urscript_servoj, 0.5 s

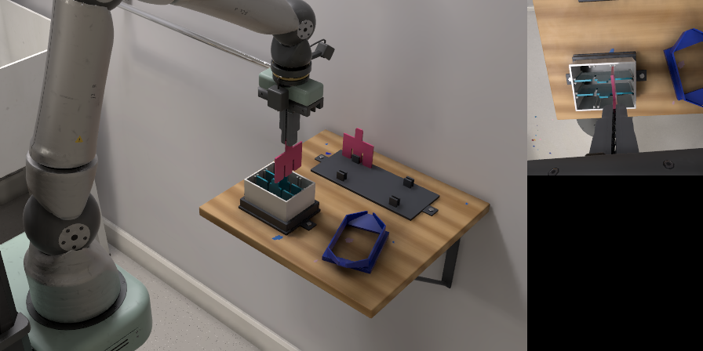R joints 15 10 2 110 0 61 -16, 458 -103 175, -1 0 -100, 4 -100 0, 2. Torso joints 506. Base. Camera -418 -851 899, 60 56 -57, 68 -73 0
servoj([0.2650, 0.1689, 0.0262, 1.9218, -0.0041, 1.0579, -0.2758])
rq_move(251)
set_torso([0.506])
set_base([0.000, 0.000, 0.0000])

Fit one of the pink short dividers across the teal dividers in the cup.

servoj([0.2591, 0.1700, 0.0241, 1.9431, -0.0037, 1.0354, -0.2371])
rq_move(255)
